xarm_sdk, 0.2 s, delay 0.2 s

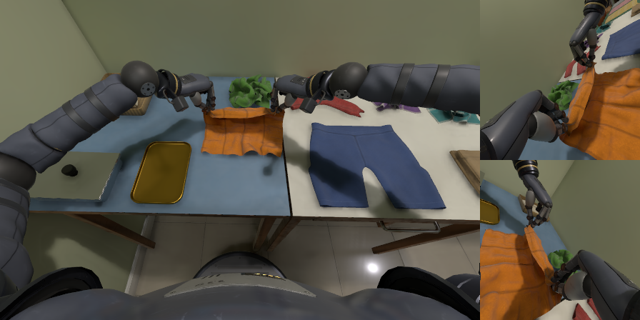R 582 -113 96, 18 18 -97, 69 68 26, 0, tips 15 39 125, 25 49 125, 7 51 127, -10 43 56, -22 42 51. L 587 94 96, 19 -19 -96, -68 69 -26, 0, tips 15 -38 125, 24 -49 125, 3 -47 125, -10 -43 56, -22 -42 51. Base. Head 0 57. Camera 120 0 516, 54 0 -84, 0 -100 0
right.set_servo_cartesian([581.8, -112.8, 95.6, 165.0, -0.1, 134.6])
right.set_gripper_position(0)
right.move_thumb(14.6, 39.2, 125.4)
right.move_index(24.9, 48.8, 125.1)
right.move_middle(6.8, 50.9, 126.5)
right.move_ring(-10.3, 42.6, 56.0)
right.move_little(-21.8, 41.5, 51.2)
left.set_servo_cartesian([587.2, 94.4, 95.8, -164.8, 0.1, -135.2])
left.set_gripper_position(0)
left.move_thumb(14.7, -38.1, 125.0)
left.move_index(23.6, -49.4, 125.2)
left.move_middle(3.3, -46.7, 125.2)
left.move_ring(-10.0, -43.2, 55.7)
left.move_little(-21.7, -41.5, 51.1)
base.move(0.0, 0.0, 0.0)
head.move(-0.1, 57.3)

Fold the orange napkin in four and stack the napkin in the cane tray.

right.set_servo_cartesian([529.8, -109.0, 78.1, 165.1, -0.2, 134.8])
right.move_thumb(16.9, 58.9, 118.0)
right.move_index(21.3, 39.4, 121.1)
right.move_middle(5.5, 40.6, 120.9)
right.move_ring(-10.5, 42.9, 55.7)
right.move_little(-21.1, 40.8, 51.4)
left.set_servo_cartesian([539.1, 96.2, 77.8, -164.9, -0.1, -135.3])
left.move_thumb(17.8, -61.9, 115.5)
left.move_index(20.3, -38.0, 120.5)
left.move_middle(4.8, -37.3, 120.1)
left.move_ring(-9.7, -42.8, 55.9)
left.move_little(-21.2, -40.7, 51.4)
base.move(-0.2, 0.0, 0.0)
